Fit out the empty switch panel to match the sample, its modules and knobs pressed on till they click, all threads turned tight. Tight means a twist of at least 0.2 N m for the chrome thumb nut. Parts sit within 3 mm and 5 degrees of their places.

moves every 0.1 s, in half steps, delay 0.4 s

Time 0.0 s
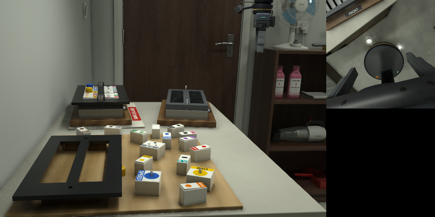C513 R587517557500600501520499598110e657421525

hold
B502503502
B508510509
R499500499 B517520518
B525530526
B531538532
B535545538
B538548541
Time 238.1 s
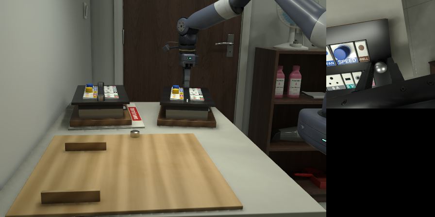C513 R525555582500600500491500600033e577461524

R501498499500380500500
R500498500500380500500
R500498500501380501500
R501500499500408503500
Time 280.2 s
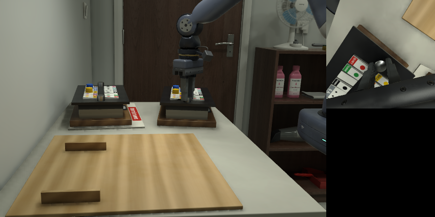C513 R521555516500600500440500420025e578438490

R501500501500620500500
R501500501500618500500
R501500501499618499500
R500500500499618499500
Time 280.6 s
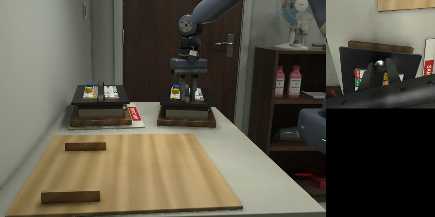C513 R521555516500600500403500477025e578438490

R500500500500620497500
R500500500500620497500
R501500501499620499500
R501500501500620500500
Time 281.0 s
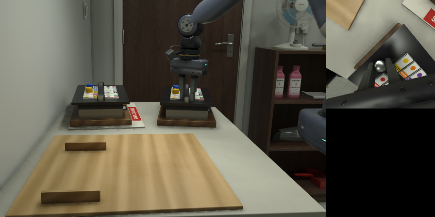C513 R521555516499600500421500561025e578438490

R501500501500618500500
R501500501500620500500
R501500501500620500500
R501500501500620500500
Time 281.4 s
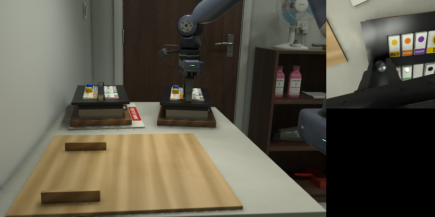C513 R521555516500600500499500600025e578438490

R501500501500620500500
R501500501499618499500
R501500501499620499500
R501500501500620500500
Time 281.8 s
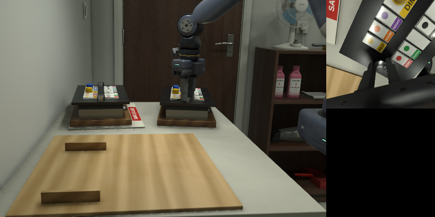C513 R521555516500600500570500572025e578438490

R501500501501620499500
R501500501500620497500
R501500501499620499500
R501500501500618500500
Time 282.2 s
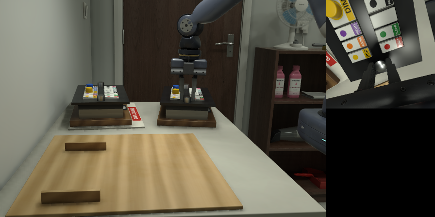C513 R521555516500600500598500479025e578438490

R501500501500620500500
R501500501499612499500
R501500501499570499500
hold
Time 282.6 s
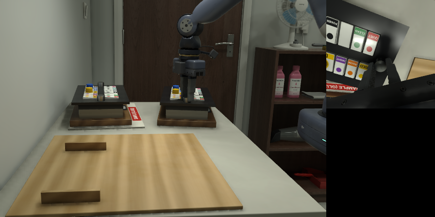C513 R521555516499600500545500410025e578438490

R501500501500504500500
hold
hold
R501500501500498500510
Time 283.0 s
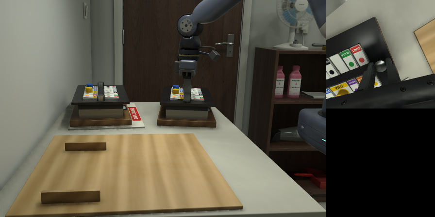C513 R521555516500600500482500402025e578438490

R501500501500498500508
hold
R501498499
R501498499500492500500
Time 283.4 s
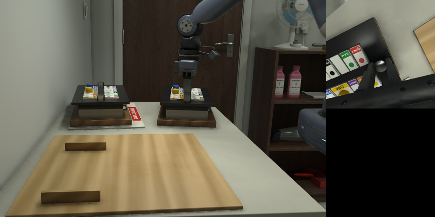C513 R521555516500600500481500402025e578438490

R501498499500456500500
R501498499500416500500
R500500500500398500500
R501500501499394501500
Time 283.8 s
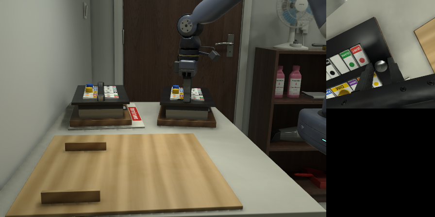C513 R521555516500600500481500402033e578438490

R503500500499394501500
R503498500501394501500
R500498500501394501500
R500498500500394500500
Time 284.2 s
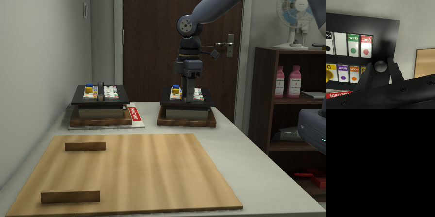C513 R521555516500600500542500409033e577438490

R501498499500394500500
R501500499500394500500
R501500501499394501500
R501500501499394501500
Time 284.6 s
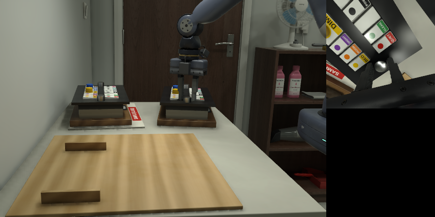C513 R521555516500600500594500467033e578438490

R503498500500394500500
R501498499500394500500
R500498500501394501500
R501500501501402501500
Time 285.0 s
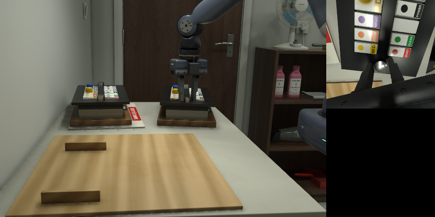C513 R521555516500600500590500545033e578438490

R501498499500438500500
hold
hold
R501500501500500500500
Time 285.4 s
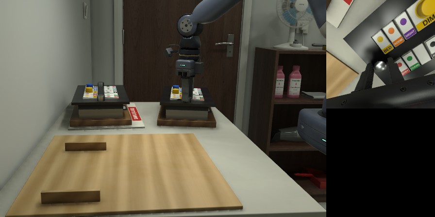C513 R521555516500600500531500595033e578438490

hold
hold
R501498499500500500481
hold
hold
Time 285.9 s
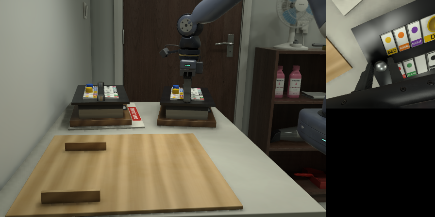C513 R521555516500600500513500599033e578438490

R501500501
R501500501500508500500
R501500501500538500500
R501500501500572500500
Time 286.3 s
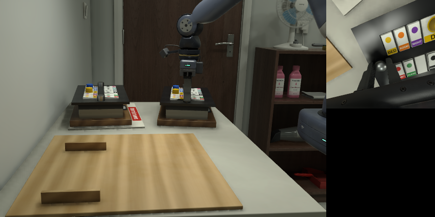C513 R521555516500600500513500599025e578438490

R501500501500590500500
R501500501500592500500
R501500501500590500500
R501500501500592500500
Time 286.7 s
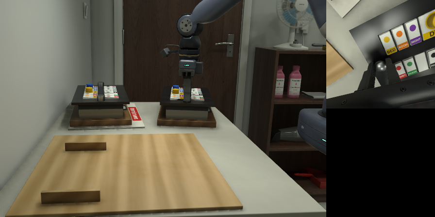C513 R521555516500600500519500598025e578438490

R501500501500592500500
R501500501499592499500
R501500501499590499500
R501500501501592499500
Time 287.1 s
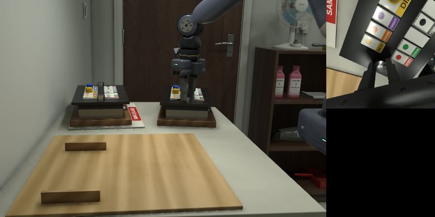C513 R521555516500600500580500560025e578438490

R501500501501592499500
R501500501499590499500
R501500501499592499500
R501500501500594500500
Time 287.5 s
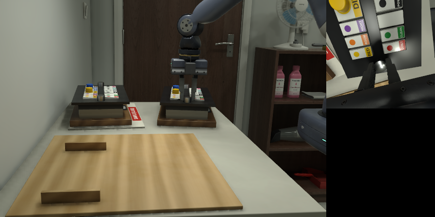C513 R521555516499600499600501504025e578438490

R500500500500594500500
R500500500500588500500
R500500500500556500500
R500498500500522500500
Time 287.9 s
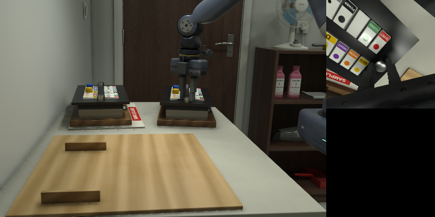C513 R521555516500600500580500440025e578438491

hold
hold
R500498500500502500520
hold
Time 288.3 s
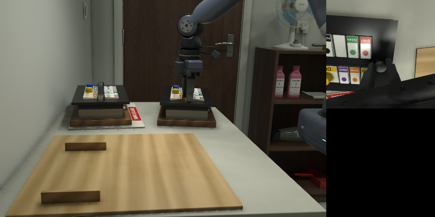C513 R521555516500600500530500404025e578438490

hold
hold
R503496500
R503478500
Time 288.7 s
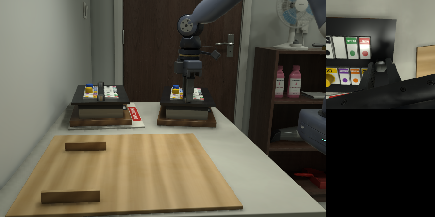C513 R521555516500600500526500403030e578438490

R503454500
R510424496
R524408490
R550412479
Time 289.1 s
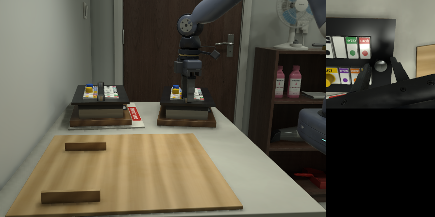C513 R521555516500600500525500403045e578438490

R574432467
R592448460
R598462457
R598468457
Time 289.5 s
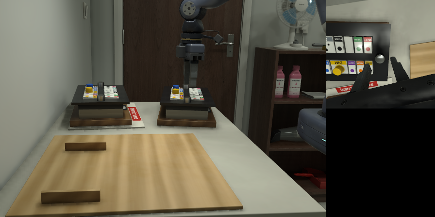C513 R523540515500600500525500403045e587432487

R590470460
R571476470
R547486479
R521494490
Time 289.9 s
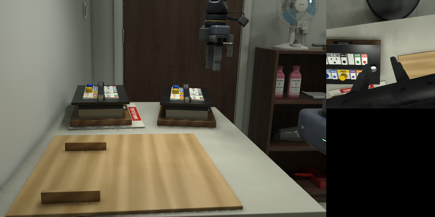C513 R541528507499600500525500403045e607423478

R506498497
hold
hold
hold
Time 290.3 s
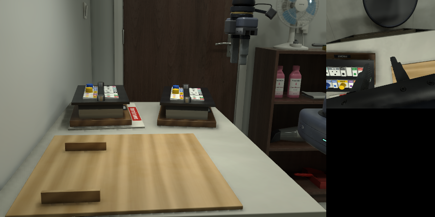C513 R557523500499600500525500403045e623420471

hold
hold
hold
hold
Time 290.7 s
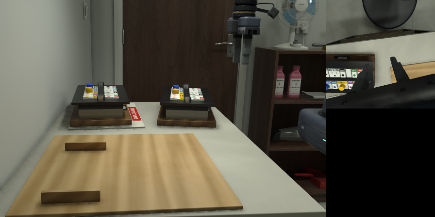C513 R558523500500600500525500403045e624420470

hold
hold
hold
hold
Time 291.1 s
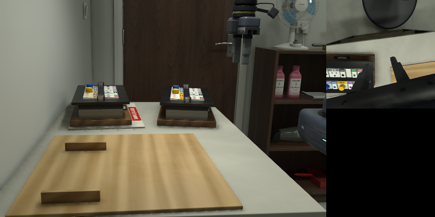C513 R558523500500600500525500403045e624420471

hold
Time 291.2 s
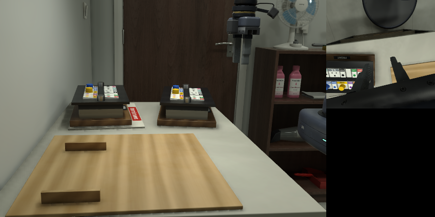C513 R558523500500600500525500403045e624420471

R500500500
done
